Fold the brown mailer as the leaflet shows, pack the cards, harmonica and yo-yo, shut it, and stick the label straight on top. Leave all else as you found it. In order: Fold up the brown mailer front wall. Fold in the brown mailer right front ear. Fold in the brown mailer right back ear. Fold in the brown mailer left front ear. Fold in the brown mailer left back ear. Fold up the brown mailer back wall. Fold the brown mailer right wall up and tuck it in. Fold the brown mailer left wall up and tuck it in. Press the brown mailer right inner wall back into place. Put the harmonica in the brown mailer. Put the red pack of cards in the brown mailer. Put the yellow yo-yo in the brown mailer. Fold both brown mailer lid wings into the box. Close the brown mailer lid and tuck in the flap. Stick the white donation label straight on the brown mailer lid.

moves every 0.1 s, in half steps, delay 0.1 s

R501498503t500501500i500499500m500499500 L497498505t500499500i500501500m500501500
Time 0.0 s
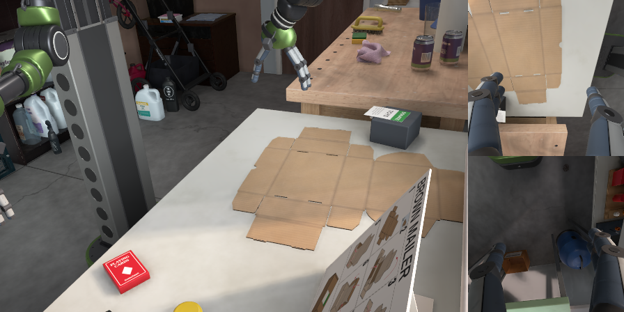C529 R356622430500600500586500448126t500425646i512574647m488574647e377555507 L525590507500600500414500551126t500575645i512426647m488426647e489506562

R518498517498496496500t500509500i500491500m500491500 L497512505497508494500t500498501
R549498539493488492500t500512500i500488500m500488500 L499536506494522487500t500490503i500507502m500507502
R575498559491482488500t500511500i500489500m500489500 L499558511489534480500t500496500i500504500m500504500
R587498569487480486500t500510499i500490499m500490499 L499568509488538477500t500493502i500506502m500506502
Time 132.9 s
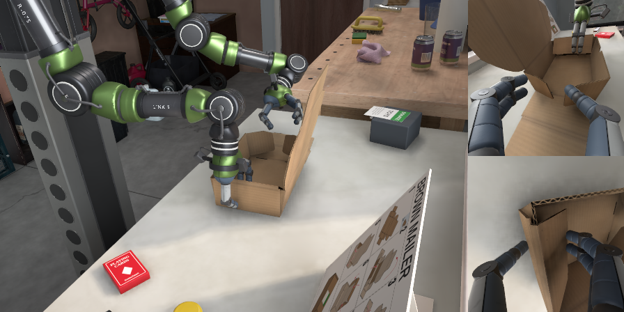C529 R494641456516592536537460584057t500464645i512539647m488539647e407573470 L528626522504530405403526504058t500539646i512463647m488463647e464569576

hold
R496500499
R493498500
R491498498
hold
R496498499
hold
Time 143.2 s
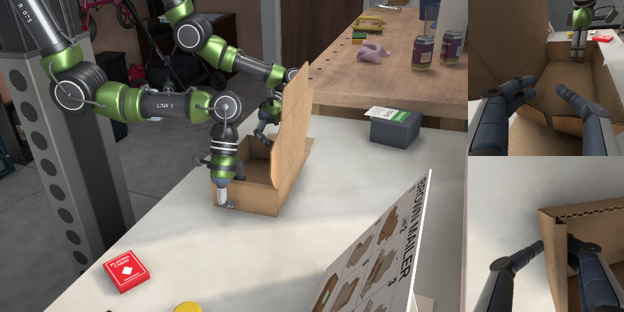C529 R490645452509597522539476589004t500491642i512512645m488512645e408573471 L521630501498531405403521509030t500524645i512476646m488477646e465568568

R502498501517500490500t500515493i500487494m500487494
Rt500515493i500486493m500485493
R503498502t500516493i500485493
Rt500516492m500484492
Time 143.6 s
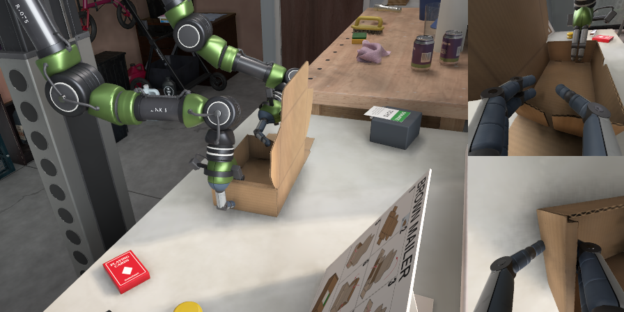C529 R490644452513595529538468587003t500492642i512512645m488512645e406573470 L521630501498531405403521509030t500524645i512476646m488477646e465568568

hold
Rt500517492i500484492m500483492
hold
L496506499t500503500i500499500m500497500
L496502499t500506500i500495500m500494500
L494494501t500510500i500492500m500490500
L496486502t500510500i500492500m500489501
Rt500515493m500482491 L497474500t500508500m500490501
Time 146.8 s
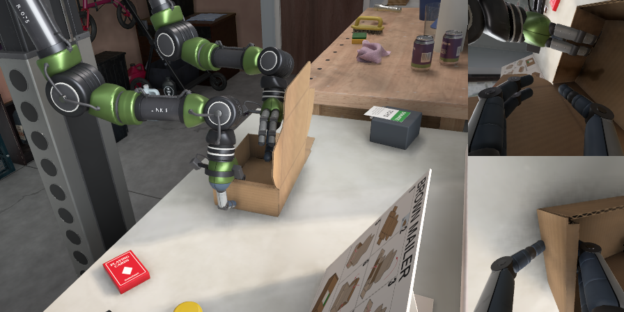C529 R490644452513595529538468587003t500492642i512512645m488512645e406573470 L513616463482538409504592538040t500529645i512472647m488472646e453571558

hold
hold
L497500500
hold
hold
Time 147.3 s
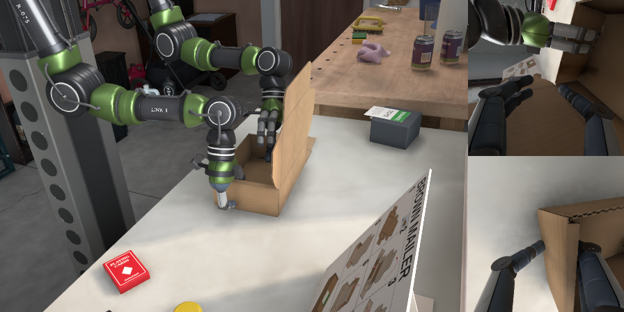C529 R490644452513595529538468587003t500492642i512512645m488512645e406573470 L513616462482538410508592538040t500529645i512472647m488472646e452571558

hold
hold
L482502461500502500500
L464506422
L451508393500504500500
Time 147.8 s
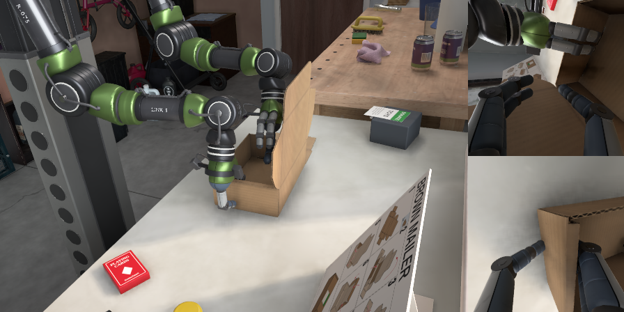C529 R491644452513595529538468587003t500492642i512512645m488512645e406573470 L510616456481538410509592537040t500529645i512472647m488472646e453570555

L449512391
L464524422
L479538462
R499504502 L493548492
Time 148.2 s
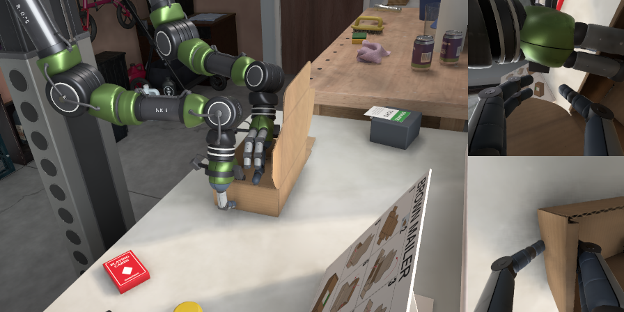C529 R490644452513595529538468587003t500492642i512512645m488512645e406573470 L504619442480539410509592538040t500529645i512472647m488472646e455568548

R498508503 L499548502
R498512503 L500550507t500507502
R498516503 L500552507t500515503
R499518504 L501550508t500523505
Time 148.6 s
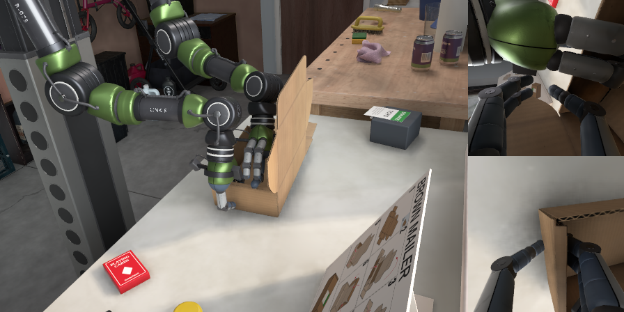C529 R490645452514595529538468587003t500491643i512511645m488511644e407573470 L504625441480538410509592537019t500508640i512472647m488472646e457566546

R499520504 L501548508502502501500t500531507
Rt500520489i500486494m500487495 L498540509t500536508
Lt500523504
R498516509
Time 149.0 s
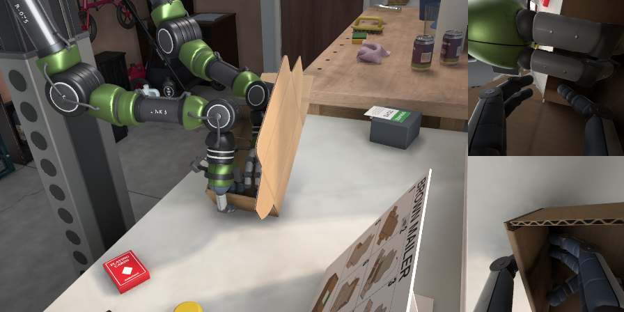C529 R490646451514595530538467587003t500488644i512509642m488509642e407573470 L504630443479539410509592538040t500529645i512472647m488472646e458565545

hold
Lt500510501
hold
Lt500509502
hold
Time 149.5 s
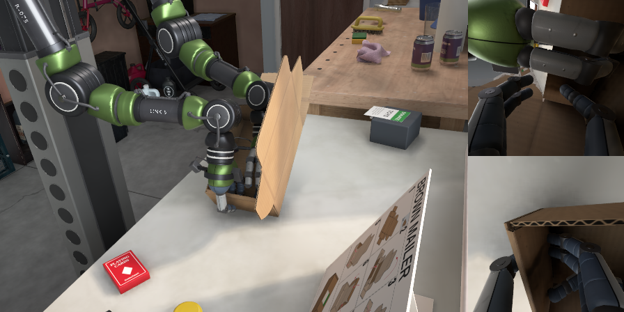C529 R490646451514595530538467586003t500488644i512509642m488509642e407573470 L504630443479539410510592538042t500531646i512472647m488472646e458565545

R498512509 L499504502t500508502
R498504509 L501500506
R498498509 L503498512
R498494509 L506496519t500506501
R498492509498500503500 L506496525
R500492507492502504500 L508496526t500503500
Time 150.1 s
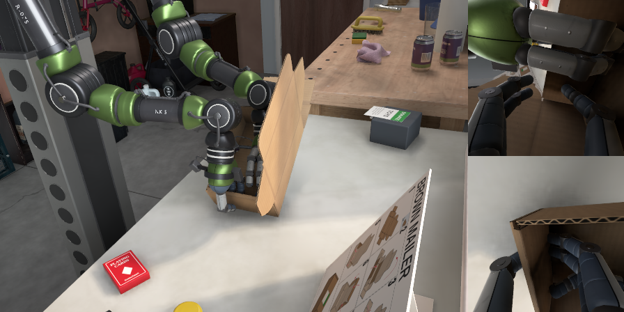C529 R490645452514594530538467586003t500489644i512509643m488509643e406573470 L505630444479539410509592538045t500534647i512472647m488472646e457566546

R499494504488502506500i500486494m500487495 L505496526t500501500
R499494504485504506500t500519490i500483492m500485493 L506492525t500498500
R498496503486504505500 L506484522t500496499
R499498502492502504500t500517491i500481490m500483491 L508468519t500494499
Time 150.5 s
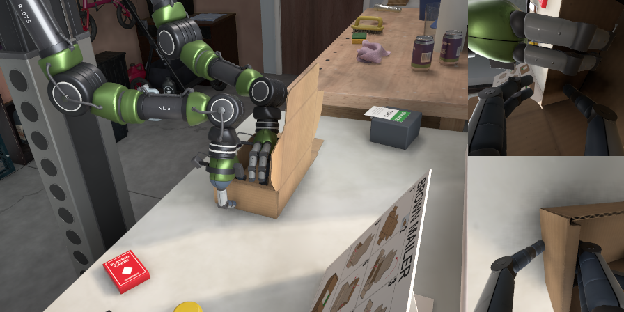C529 R490644452511597523541475588003t500492642i512512645m488512645e408573471 L507629449479539410509592538046t500535647i512472647m488472646e456568550

L503452512t500495499
L498438503
L491438488
L485450471t500499500
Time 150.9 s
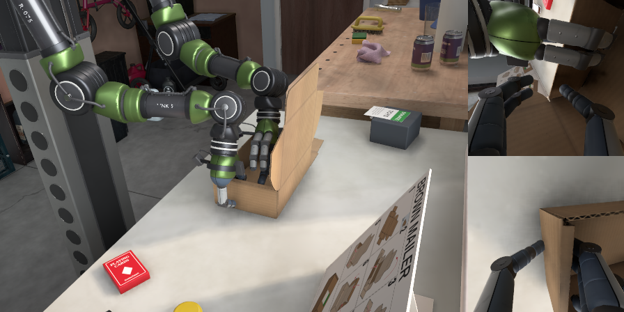C529 R491644452509597521542477588003t500491642i512512645m488511645e408573471 L508621450479539410509592538041t500530646i512472647m488472646e454569552

Rt500516492 L484470468
L490486477
hold
hold
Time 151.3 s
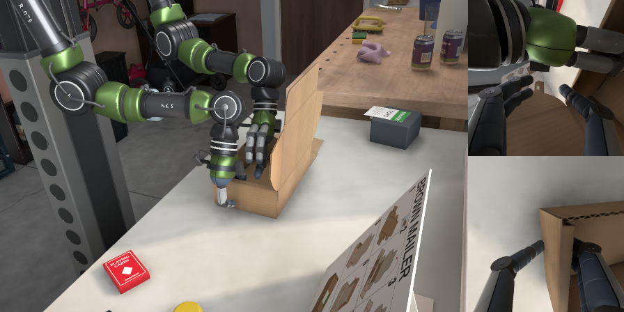C529 R490644452509597521542477588003t500491642i512512645m488511645e408572471 L506616446479539410509592538040t500529646i512472647m488472646e454568550

hold
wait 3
L498498503
Rt500515493i500481490m500482491
hold
